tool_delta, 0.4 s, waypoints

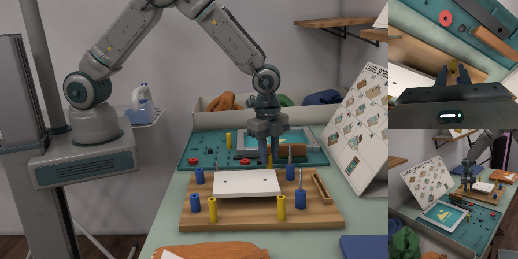R 173 390 855, 0 100 0, 89 0 45, 27. Base. Camera 1256, -3 32 95, 99 10 0

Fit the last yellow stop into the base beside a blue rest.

R504500478
